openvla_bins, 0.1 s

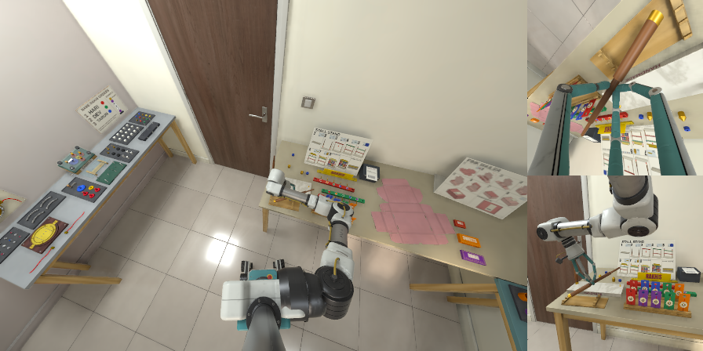R 193 132 1201, 42 43 80, -13 -84 52, 6, tips 0 -17 199, 4 4 197, -3 4 199. Base. Camera 1197, 0 -53 -85

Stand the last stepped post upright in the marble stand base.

133 122 126 131 133 114 49 128 128 128 128 128 128 128 128 128 128 128 128
